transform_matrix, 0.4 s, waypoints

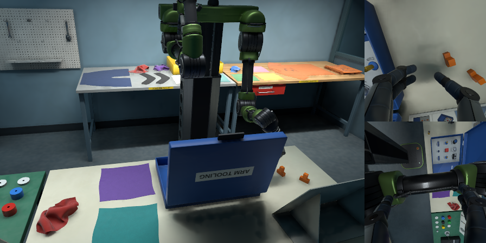R 264 -216 668, 0 0 -100, 100 0 0, 126, tips 0 -75 146, 12 74 147, -12 74 147. L 528 203 103, 0 -1 -100, 25 97 -1, 35, tips 0 26 145, 12 -25 146, -12 -25 146. Base. Camera 1546 -503 864, -87 21 -44, 21 98 3
right matrix: 0.000 1.000 0.000 0.264 1.000 0.000 0.000 -0.216 0.000 0.000 -1.000 0.668; gripper: 0.126; thumb: 0.000 -0.075 0.146; index: 0.012 0.074 0.147; middle: -0.012 0.074 0.147
left matrix: -0.969 0.245 0.002 0.528 0.245 0.969 -0.009 0.203 -0.004 -0.008 -1.000 0.103; gripper: 0.035; thumb: 0.000 0.026 0.145; index: 0.012 -0.025 0.146; middle: -0.012 -0.025 0.146
base: 0.000 0.000 0.000

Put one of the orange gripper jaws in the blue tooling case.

right matrix: 0.000 1.000 0.000 0.264 1.000 0.000 -0.001 -0.216 -0.001 0.000 -1.000 0.668
left matrix: -0.995 -0.104 0.000 0.533 -0.104 0.995 -0.002 0.276 0.000 -0.002 -1.000 0.080; index: 0.012 -0.026 0.147; middle: -0.012 -0.026 0.146
